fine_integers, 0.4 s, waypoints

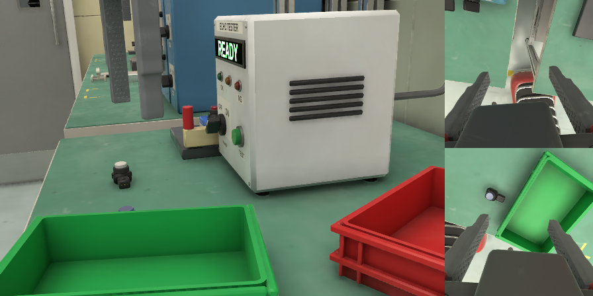R 513 -496 165, 0 0 -100, 0 -100 0, 80. L 707 88 238, 0 0 -100, 0 -100 0, 80. Camera 390 -893 234, 45 85 -28, 88 -48 -4
51285,-49574,16451,-31410,-4,20,8000,70730,8752,23755,-31415,-23,29,8000

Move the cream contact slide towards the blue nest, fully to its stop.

53129,-48040,15792,-31410,-4,20,4800,70730,8752,23755,-31415,-23,29,8000
